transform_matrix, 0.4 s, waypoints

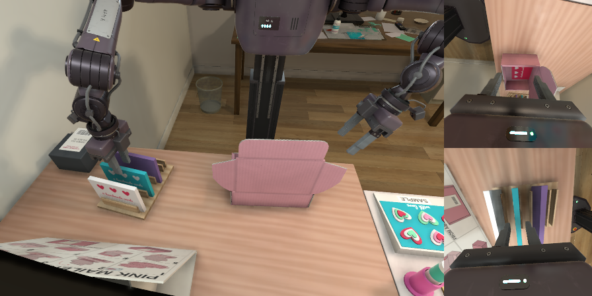R 559 -422 990, 0 0 -100, -99 16 0, 32. L 455 193 1040, 9 -47 -88, 100 5 7, 70. Base. Camera 970 -85 1498, -70 -9 -71, -11 99 -2
right matrix: -0.163 -0.987 -0.003 0.559 -0.987 0.163 0.000 -0.422 0.000 0.003 -1.000 0.990; gripper: 0.032
left matrix: -0.008 0.996 0.089 0.455 0.881 0.049 -0.470 0.193 -0.473 0.075 -0.878 1.040; gripper: 0.070
base: 0.000 0.000 0.000

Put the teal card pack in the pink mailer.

right matrix: -0.164 -0.987 -0.001 0.560 -0.987 0.164 -0.001 -0.422 0.001 0.001 -1.000 0.966
left matrix: -0.008 0.996 0.088 0.456 0.881 0.049 -0.470 0.192 -0.473 0.074 -0.878 1.039
